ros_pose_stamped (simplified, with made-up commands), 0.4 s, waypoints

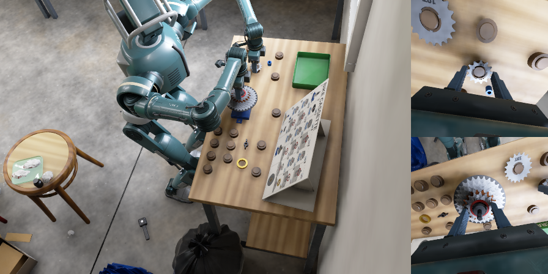R 376 1 135, 0 0 -100, -2 100 0, 52. L 389 238 33, 1 -1 -100, -3 100 -1, 55. Base. Camera 691 -1012 1462, -25 48 -84, 95 27 -13
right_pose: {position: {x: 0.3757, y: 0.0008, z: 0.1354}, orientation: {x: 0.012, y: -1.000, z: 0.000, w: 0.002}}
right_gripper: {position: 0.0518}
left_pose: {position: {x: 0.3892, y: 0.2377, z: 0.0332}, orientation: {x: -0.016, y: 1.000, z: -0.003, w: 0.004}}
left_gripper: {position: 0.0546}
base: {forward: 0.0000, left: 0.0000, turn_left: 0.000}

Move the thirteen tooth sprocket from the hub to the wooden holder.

right_pose: {position: {x: 0.3764, y: 0.0009, z: 0.1289}, orientation: {x: 0.011, y: -1.000, z: 0.000, w: 0.002}}
left_pose: {position: {x: 0.3888, y: 0.2367, z: 0.0251}, orientation: {x: -0.016, y: 1.000, z: -0.003, w: 0.004}}
left_gripper: {position: 0.0448}
